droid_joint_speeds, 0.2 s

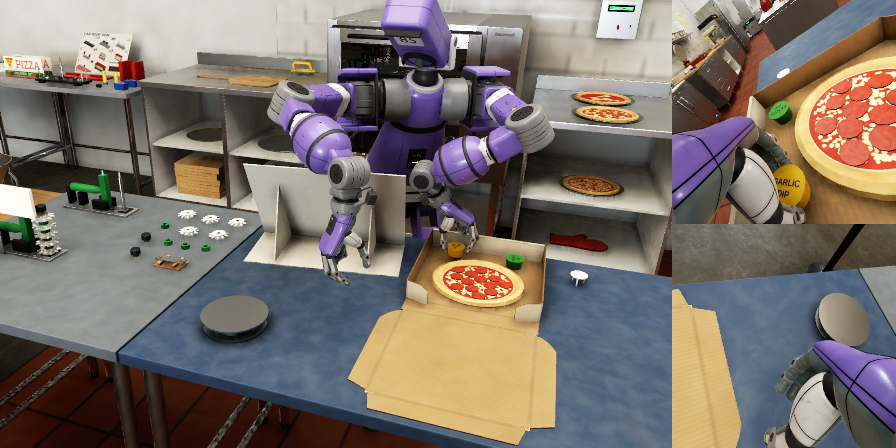R joints 129 42 -122 77 98 -70 108, 585 -259 945, -7 50 -86, 24 -83 -50, 40, tips 15 19 124, 23 74 126, 6 75 125, -10 40 66. L joints 117 4 -124 120 -96 96 15, 314 62 857, 0 0 -100, -23 -97 0, 40, tips 15 -16 124, 24 -71 126, 7 -70 125, -10 -42 56. Torso joints 442. Base. Camera 1721 -428 1570, -91 10 -41, 11 99 1

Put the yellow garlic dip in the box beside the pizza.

[0.00, 0.00, 0.00, 0.00, 0.00, 0.00, 0.00, 0.58, 0.000, 0.000, 0.000, 0.000, 0.000, 0.000, 0.000, 0.000, 0.000, 0.000, 0.000, 0.000, -0.08, -0.03, -0.07, -0.07, -0.08, -0.04, 0.00, 0.74, 0.000, 0.000, 0.000, 0.000, 0.000, 0.000, 0.000, 0.000, 0.000, 0.000, 0.000, 0.000, 0.000, 0.000, 0.000, 0.00]
